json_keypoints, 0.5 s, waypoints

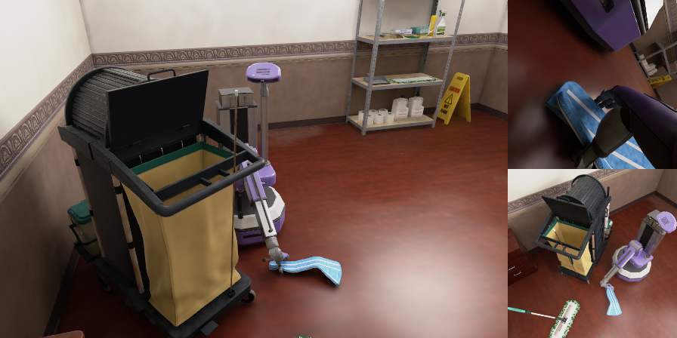R 528 142 14, 10 23 -97, -93 37 -1, 89, tips 15 -2 122, 21 101 118, 4 104 121, -12 113 115, -29 103 98. Camera 2171 -404 1652, -86 19 -47, 23 97 -2
{"arm": {"points": [515.6, 113.9, 129.8, 578.9, 121.7, 14.4, 477.5, 162.2, 13.3], "thumb": [14.8, -2.0, 121.8], "index": [21.0, 100.7, 117.9], "middle": [3.9, 103.5, 120.7], "ring": [-12.1, 112.6, 114.9], "little": [-28.7, 103.0, 97.5]}}

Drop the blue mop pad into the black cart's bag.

{"arm": {"points": [515.9, 113.7, 137.0, 557.7, 130.2, 21.3, 498.9, 153.6, 20.7], "thumb": [16.3, 28.4, 121.7], "index": [20.2, 81.2, 123.2], "middle": [3.9, 89.8, 122.8], "ring": [-12.1, 111.1, 115.7], "little": [-27.6, 93.5, 102.8]}}
